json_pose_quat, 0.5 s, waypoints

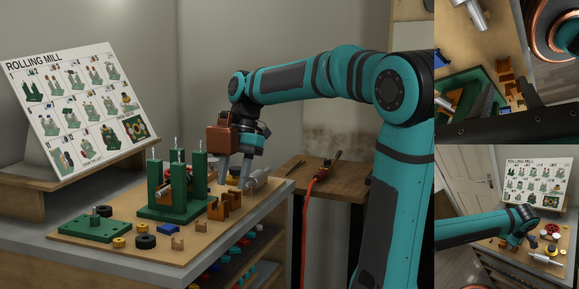R 416 -235 75, 8 33 -94, -97 23 0, 45. Camera -54 1172 576, 33 -91 -27, -94 -34 0
{"arm": {"position": [0.416, -0.235, 0.075], "rotation": [0.137, -0.613, 0.771, 0.108], "gripper": 0.045}}

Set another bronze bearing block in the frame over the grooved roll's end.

{"arm": {"position": [0.415, -0.235, 0.040], "rotation": [0.135, -0.613, 0.771, 0.107]}}
